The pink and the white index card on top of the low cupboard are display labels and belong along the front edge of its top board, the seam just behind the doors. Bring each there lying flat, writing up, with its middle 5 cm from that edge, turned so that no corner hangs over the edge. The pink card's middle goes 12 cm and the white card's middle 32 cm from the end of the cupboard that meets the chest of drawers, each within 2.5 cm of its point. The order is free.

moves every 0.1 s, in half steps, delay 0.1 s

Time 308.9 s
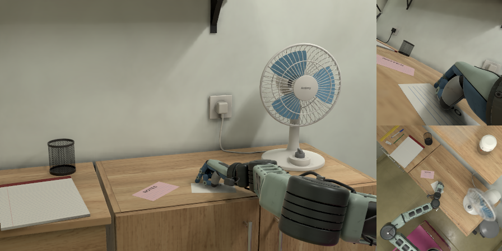C514 R510629590438572532459436565000t518537568i514545606m505536563r492534555l481532550e560592458

hold
R502500495i501492497
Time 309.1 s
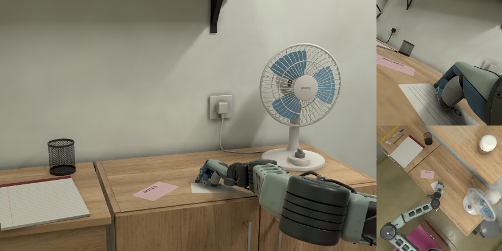C514 R510629590438572532459436565000t518537568i514543606m505536563r492534555l481532550e560592458

R505502487i501492497
R509502478e505508478
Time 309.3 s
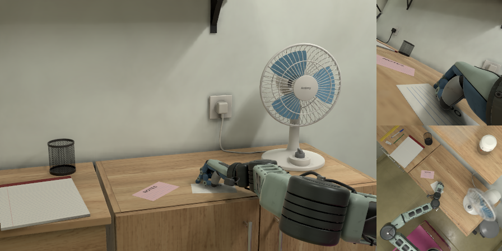C514 R510629590438572532459436565000t518537568i514541605m505536563r492534555l481532550e560591458

R512502470i501493497e508512471
R514504469e511510468
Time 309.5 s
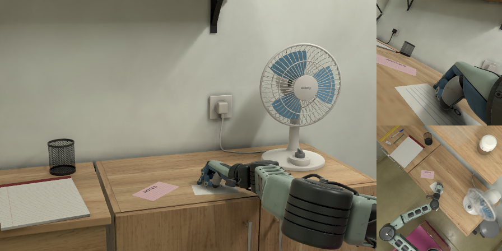C514 R511628587438572532459436565000t518537568i514540604m505536563r492534555l481532550e560592456

R515504468e511508468
R515504471e511508472
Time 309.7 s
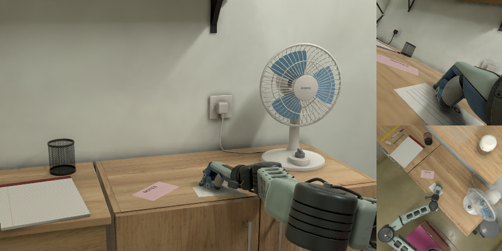C514 R512628585438572532459436565000t518537568i515539604m505536563r492534555l481532550e561593453

R513504476e509506478
R508504485e505506487
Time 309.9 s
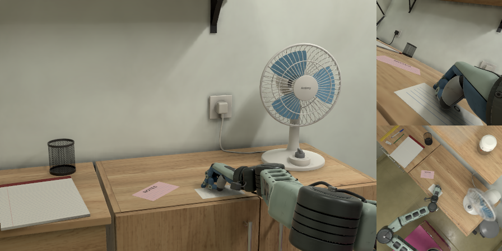C514 R514628581438572532459436565000t518537568i515539604m505536563r492534555l481532550e563593450

Re501504493
hold
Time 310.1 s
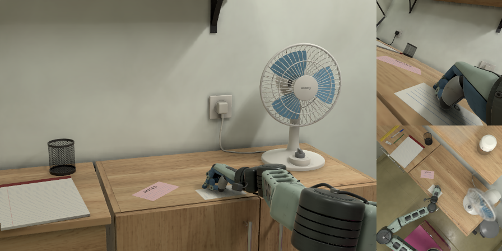C514 R515628580438572532459436565000t518537568i515539604m505536563r492534555l481532550e563594448

hold
R501492502
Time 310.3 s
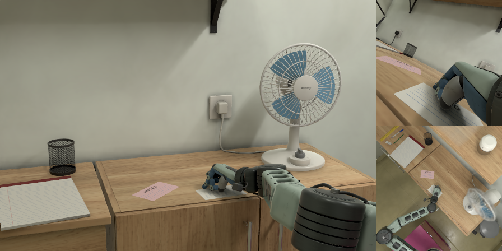C514 R515628580438572532459436565000t518537568i515539604m505536563r492534555l481532550e563594448

R496480506
R479468508500498500500i501495498
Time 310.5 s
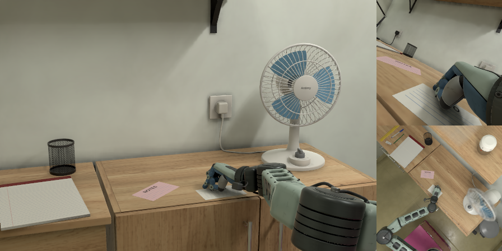C514 R514627581438572532458436565000t517536568i515536603m505536563r492534555l481532550e563593448

R457464508500496500500i500501500
R433468513500492500500i500503501
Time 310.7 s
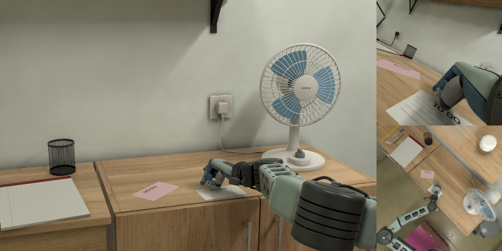C514 R512625581438572531458436565000t517536568i515535603m505536563r492534555l481532550e564591449

R413476518500492500500
R403484521499492503500i499502501
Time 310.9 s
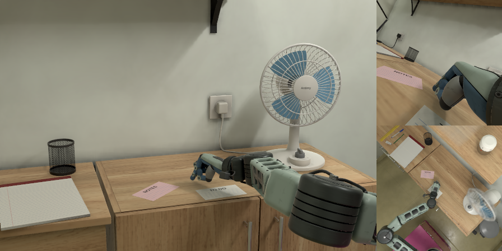C514 R503621583437572529456436563000t517536568i515536603m505536563r492534555l481532550e563589452

R403492521501490502500
R402502523501490502500
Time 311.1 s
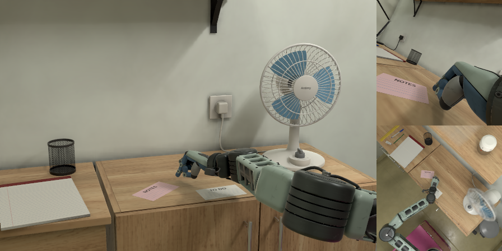C514 R492620585436572527454436562000t517536568i515537604m505536563r492534555l481532550e561589457

R408510521501492502500i500502501
R428514517500494500500
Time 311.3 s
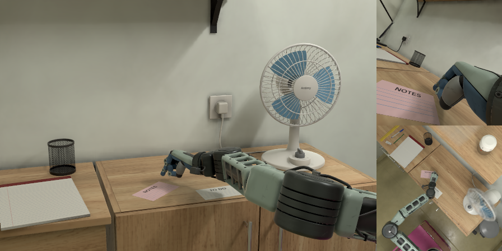C514 R481621588435572525452436560000t518537568i515538604m505536563r492534555l481532550e558591463

R453514510500494500500i500502501
R479506503
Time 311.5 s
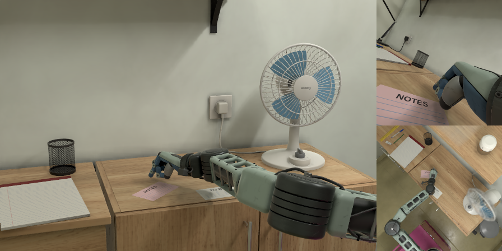C514 R474623590435572523450436559000t518537568i515539604m505536563r492534555l481532550e556593468

R496500500
hold
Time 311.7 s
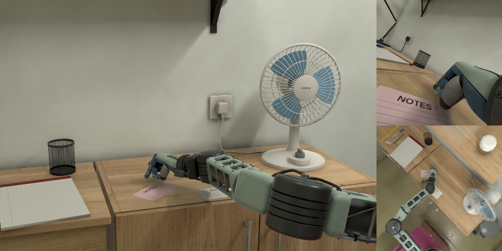C514 R472624590435572523450436559000t518537568i515540605m505536563r492534555l481532550e555595469

hold
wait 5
R504510498
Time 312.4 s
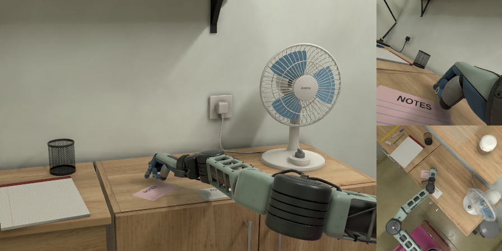C514 R472624590434572523450436558000t518537568i515540605m505536563r492534555l481532550e555595470

R504522500
R504522498
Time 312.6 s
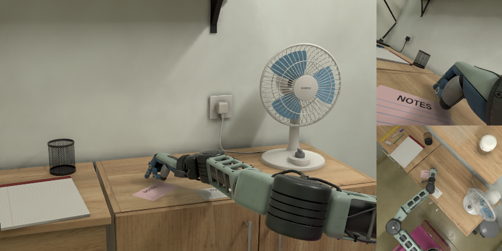C514 R472625590434572523450436559000t518537568i515540605m505536563r492534555l481532550e555595469

R504512498
R505504497
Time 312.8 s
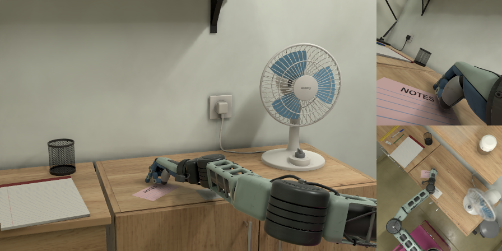C514 R473628590435572523450436558000t518537568i515540605m505536563r492534555l481532550e554598469

R511500495
R519500489
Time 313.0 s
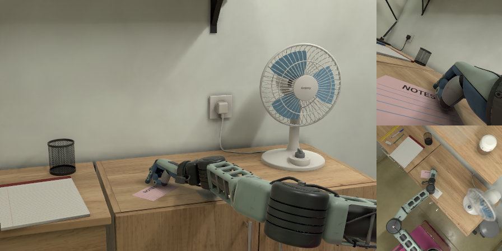C514 R473629590434572523450436558000t518537568i515542605m505536563r492534555l481532550e554598469

R526500485i500497499
R531498485
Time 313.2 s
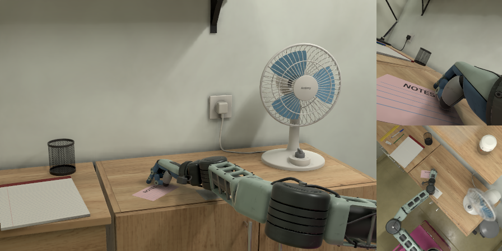C514 R475629589434572523450436559000t518537568i514543606m505536563r492534555l481532550e555598468

R533498486i500495498
R533498486
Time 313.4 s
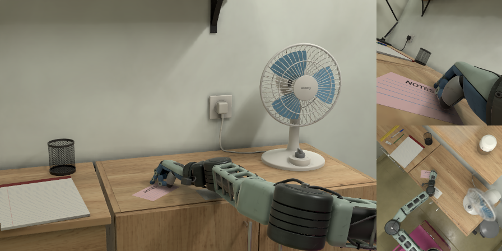C514 R478629587434572523450436558000t518537568i514543606m505536563r492534555l481532550e555598465

R531500482
R531500481i500498499
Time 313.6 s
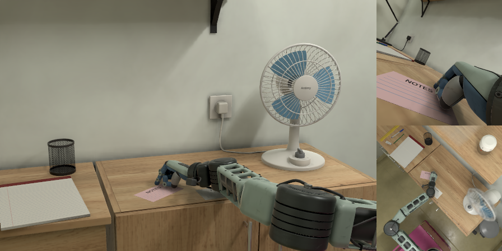C514 R480629586434572523450436558000t518537568i514542605m505536563r492534555l481532550e556598463

R531500481
R524500481
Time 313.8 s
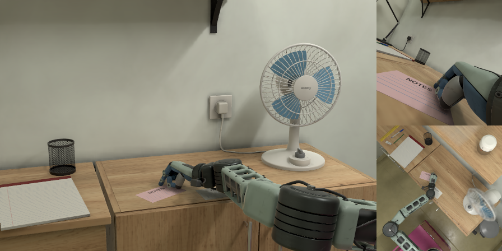C514 R483629585434572523450436558000t518537568i514543605m505536563r492534555l481532550e557597461

R520500486i500496499
R512498492i501493498
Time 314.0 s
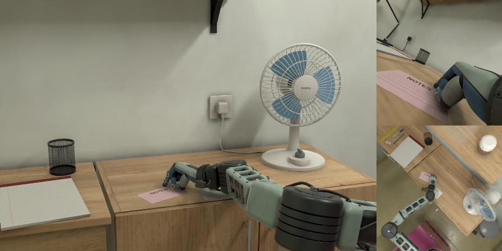C514 R487629582434572523450436558000t518537568i514544605m505536563r492534555l481532550e558597458

Ri501493498
Ri501493498
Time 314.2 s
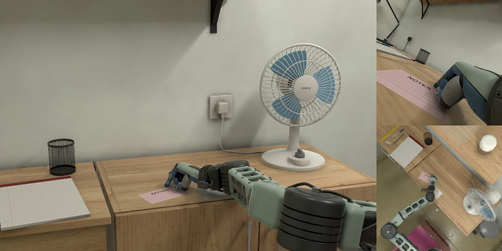C514 R488629581434572523450436559000t518537568i514544606m505536563r492534555l481532550e558597457

R501500497i501492497
hold
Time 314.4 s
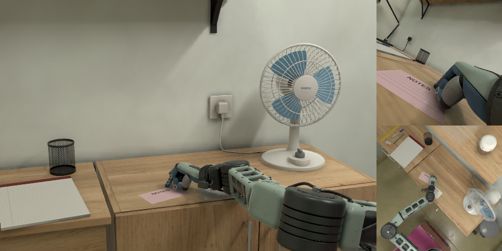C514 R488628582434572523450436559000t518537568i514542605m505536563r492534555l481532550e558597457

R503500496i501492497
R508500489
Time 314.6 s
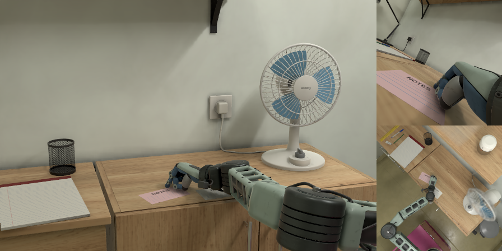C514 R488628581434572523450436559000t518537568i514541605m505536563r492534555l481532550e558597457

R514502482
R519502475i501492497
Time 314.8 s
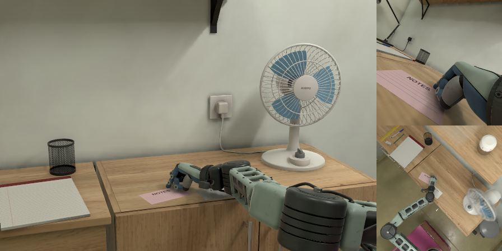C514 R489628580434572523450436558000t518537568i514541605m505536563r492534555l481532550e559597457

R523502473
R519502475e513490476
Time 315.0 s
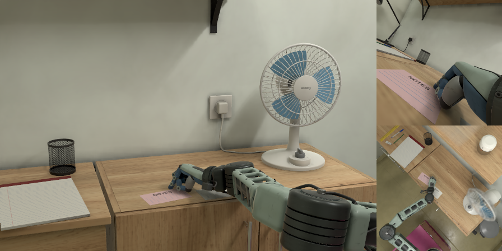C514 R491628578434572523450436558000t518537568i514541605m505536563r492534555l481532550e560597454

R513502480
R507502488
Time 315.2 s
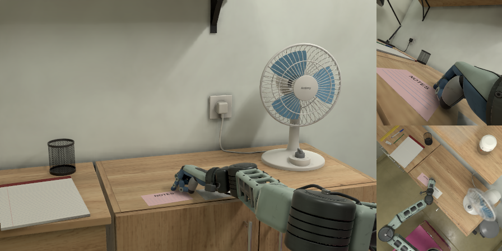C514 R493628576434572523450436558000t518537568i514540605m505536563r492534555l481532550e561596452

R504502494
hold
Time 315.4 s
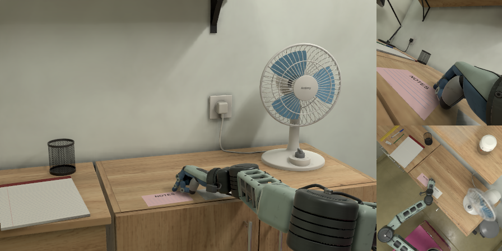C514 R493628575434572523450436558000t518537568i514540605m505536563r492534555l481532550e562595451

hold
hold
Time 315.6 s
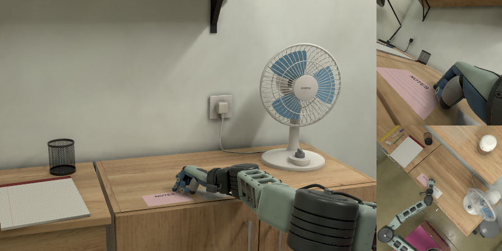C514 R493628575434572523450436558000t518537568i514540605m505536563r492534555l481532550e562595451

R499490503
R502478504
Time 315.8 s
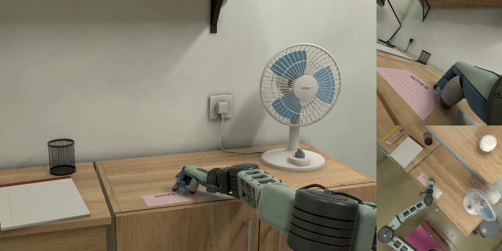C514 R493628575434572523450436558000t518537568i515539604m505536563r492534555l481532550e562595450

R516472492500498500500i501495498
R534474479i500503501
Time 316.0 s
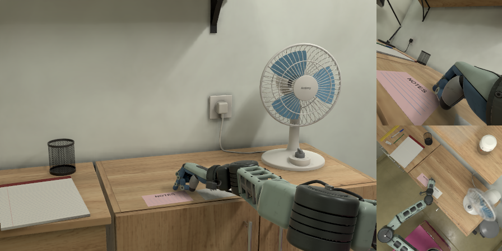C514 R493626575434572523450436558000t518536568i515536603m505536563r492534555l481532550e562593451

R554486469500496500500i499504502
R568500462500494500500
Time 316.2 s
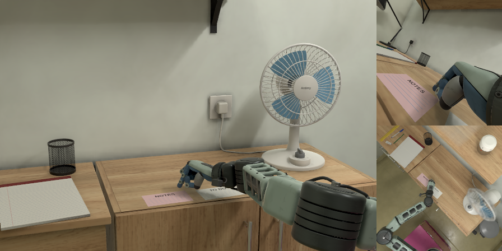C514 R498624572434572522449436558000t517536568i515537603m505536563r492534555l481532550e564591449

R557510467500494500500
R537518480i500502501
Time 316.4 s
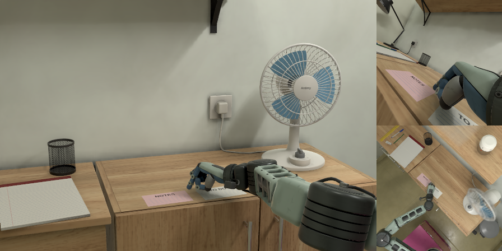C514 R505624568434572520448436557000t518537568i515539604m505536563r492534555l481532550e566590445

R518520491
R507516496
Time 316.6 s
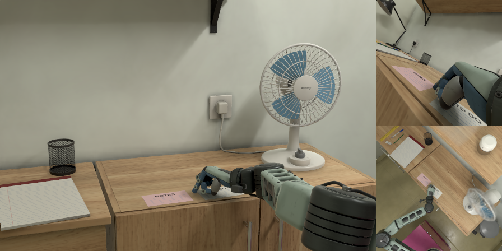C514 R507626567434572520448436556000t518537568i515540604m505536563r492534555l481532550e567591443

R497508499
R491502495i500499500
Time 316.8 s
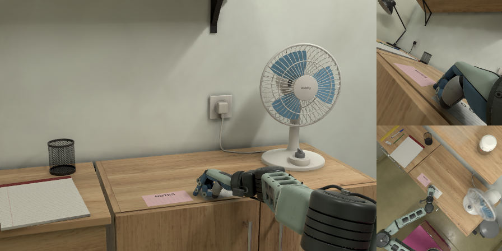C514 R508628566434572520448436556000t518537568i515541605m505536563r492534555l481532550e566592443

R479500490
R469500486
